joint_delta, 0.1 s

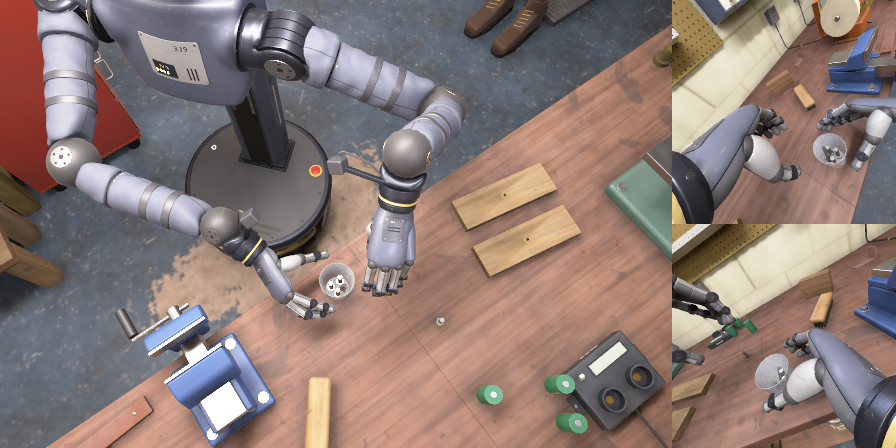R joints 77 -16 -91 68 -139 23 -67, 461 398 74, -31 85 -44, 94 34 0, 90, tips 15 -6 125, 21 99 126, 4 98 126, -12 96 122, -28 99 105. L joints -5 71 44 117 74 -89 26, 435 476 168, 16 -11 -98, -97 -19 -14, 60, tips 15 -9 125, 21 -85 126, 4 -84 126, -12 -85 121, -27 -90 109. Torso joints 628. Camera 666 485 1021, -32 -10 -94, -25 97 -1

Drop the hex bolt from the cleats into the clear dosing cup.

R542542507551546514493502t500499500i500501500m500502500r500504500l500502499 L516517529453525472459499t500500500i500500500m500500500r500500500l499500499
